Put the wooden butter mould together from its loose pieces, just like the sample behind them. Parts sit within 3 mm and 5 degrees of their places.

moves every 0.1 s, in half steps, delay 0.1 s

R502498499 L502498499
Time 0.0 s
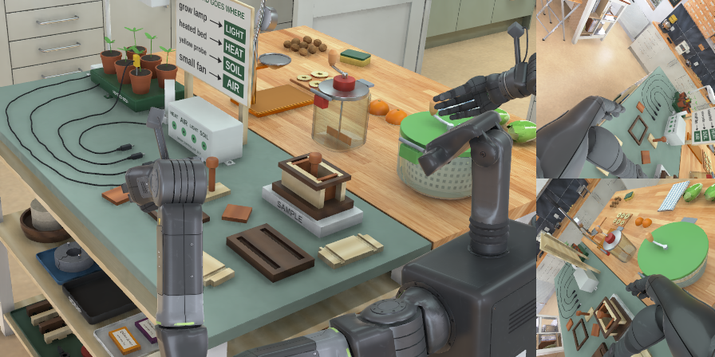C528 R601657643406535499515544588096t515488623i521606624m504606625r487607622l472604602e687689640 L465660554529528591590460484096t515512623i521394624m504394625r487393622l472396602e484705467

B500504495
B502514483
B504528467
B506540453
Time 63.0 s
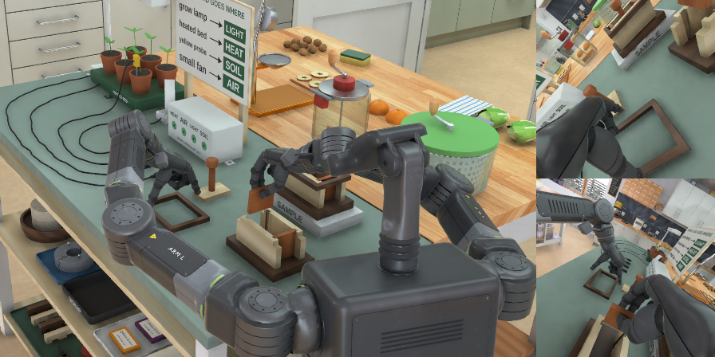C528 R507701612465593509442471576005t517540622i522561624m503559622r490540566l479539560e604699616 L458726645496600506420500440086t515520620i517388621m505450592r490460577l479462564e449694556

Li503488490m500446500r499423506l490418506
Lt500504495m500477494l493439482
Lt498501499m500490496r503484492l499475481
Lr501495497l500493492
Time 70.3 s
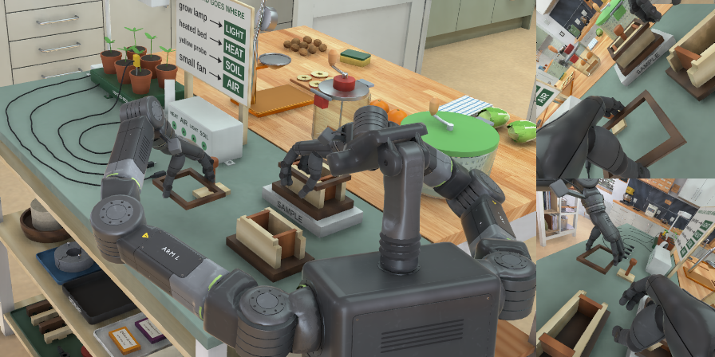C528 R527701621470595494436484575034t515523624i523571626m506571625r490540566l479539560e621702617 L467712638496600508420502440096t519507624i522391622m505392624r488386617l472389597e445689550

R581476521506502499500 L574448445502500499500
R582476523506500499500 L578458441504500498500e482482467
R579476522506500499500 L580462440504500498500
R579476522506500499500 L584464438
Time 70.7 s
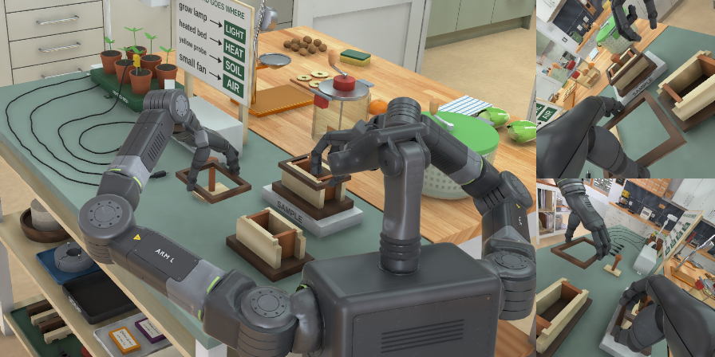C528 R545695626470595499436481574034t515523624i523571626m506571625r490540566l479539560e638701614 L484702625497599510420503440096t519506624i522391622m505392624r488386617l472389597e440684541

R578476520506502499500 L582466439502500499500
R580476520506502499500 L580474440504500498500
R578478520506500499500 L578490441e493486481
R579480522506500499500 L574514445503500496500
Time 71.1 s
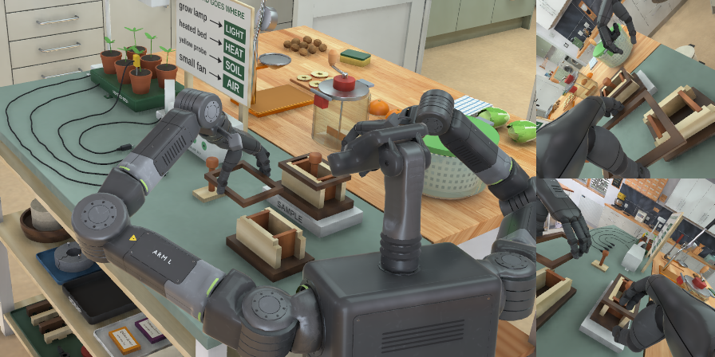C528 R559691630470595504437478574034t515523624i523571626m506571625r490540566l479539560e648701610 L498697615497599512420505440096t519506624i522391622m505392624r488386617l472389597e439682539

R579484522506500499500 L566538449
R576490521506502499500 L550552461502500499500
R571494519506502499500 L535552472
R555496514504500500500 L519540484
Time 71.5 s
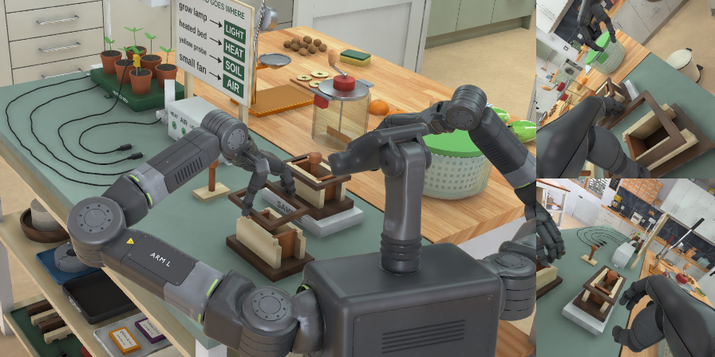C528 R577689636471595508437474573034t515523624i523571626m506571625r490540566l479539560e662703602 L511706605497599514420506440096t519506624i522391622m505392624r488386617l472389597e437683536

R537496509503500501500 L507526492
R518496505 L500514496
hold
L499498498
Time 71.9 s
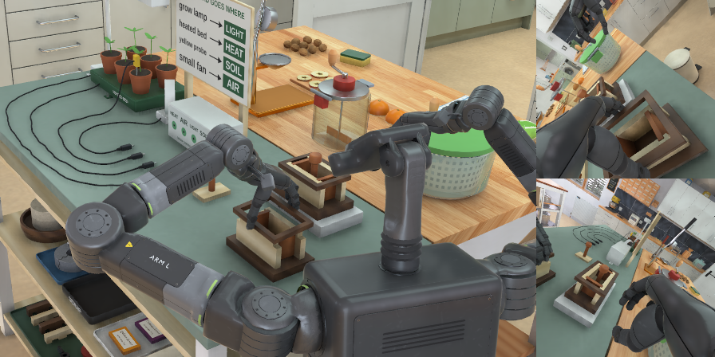C528 R582689637470595509437473573034t515523624i523571626m506571625r490540566l479539560e666704600 L512710604498599514420506440096t519506624i522391622m505392624r488386617l472389597e437685536

R498498496
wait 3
R498498496 L497498499
hold
R498498496
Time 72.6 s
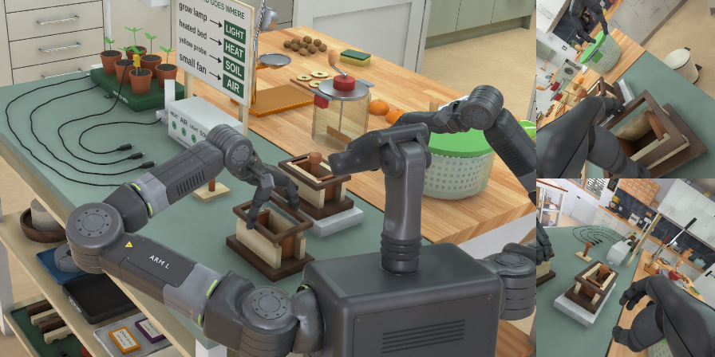C528 R582689637470595509437473573034t515523624i523571626m506571625r490540566l479539560e666704600 L512710604498599514420506440096t519506624i522391622m505392624r488386617l472389597e437685536

hold
R499498498
hold
L499500498
L497502499
L497508499501502502500
